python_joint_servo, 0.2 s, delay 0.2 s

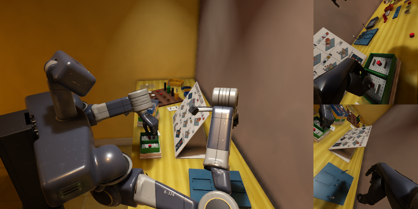R joints 53 97 -52 87 88 -90 -13, 530 -245 323, 16 -18 -97, 72 69 0, 39, tips 15 9 124, 15 84 125, 6 43 74, -10 40 66, -22 39 60. L joints -23 103 113 94 -74 -98 -139, 467 209 78, 3 -7 -100, -35 93 -8, 7, tips 15 -32 123, 15 -66 126, 6 -43 70, -10 -41 64, -21 -39 59. Torso joints 563. Base. Camera -37 -644 795, 48 75 -46, 84 -55 -2
right.servo_j([0.919, 1.686, -0.908, 1.510, 1.537, -1.567, -0.229])
right.gripper.move(0.039)
right.move_thumb(0.015, 0.009, 0.124)
right.move_index(0.015, 0.084, 0.125)
right.move_middle(0.006, 0.043, 0.074)
right.move_ring(-0.010, 0.040, 0.066)
right.move_little(-0.022, 0.039, 0.060)
left.servo_j([-0.406, 1.797, 1.973, 1.646, -1.292, -1.704, -2.434])
left.gripper.move(0.007)
left.move_thumb(0.015, -0.032, 0.123)
left.move_index(0.015, -0.066, 0.126)
left.move_middle(0.006, -0.043, 0.070)
left.move_ring(-0.010, -0.041, 0.064)
left.move_little(-0.021, -0.039, 0.059)
torso.move(0.563)
base.move(0.000, 0.000, 0.000)

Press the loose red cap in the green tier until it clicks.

right.servo_j([0.907, 1.689, -0.915, 1.491, 1.534, -1.565, -0.236])
right.move_index(0.015, 0.083, 0.125)
right.move_little(-0.021, 0.039, 0.060)
left.servo_j([-0.382, 1.746, 2.011, 1.617, -1.259, -1.683, -2.452])
left.gripper.move(0.015)
left.move_thumb(0.015, -0.023, 0.126)
left.move_index(0.016, -0.066, 0.126)
left.move_middle(0.006, -0.043, 0.072)
left.move_ring(-0.010, -0.040, 0.066)
torso.move(0.561)
